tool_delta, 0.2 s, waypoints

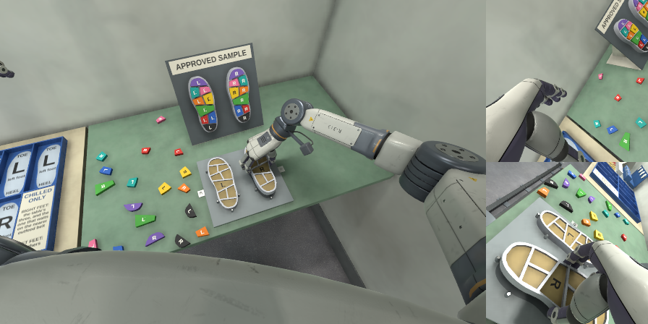R 54 610 376, 0 100 0, -95 0 -33, 65, tips 16 6 124, 23 85 126, 6 87 125, -10 42 56, -22 42 51. L -482 261 322, 0 100 0, -17 0 -99, 96, tips 15 12 123, 21 -106 124, 4 -106 125, -13 -107 122, -28 -104 102. Base. Head 10 57. Camera 666, 0 84 54, 100 0 0

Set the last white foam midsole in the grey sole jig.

R500498505499501500485t501515499i499493500m500491498r500500500l501499501 L500500500 B500500500
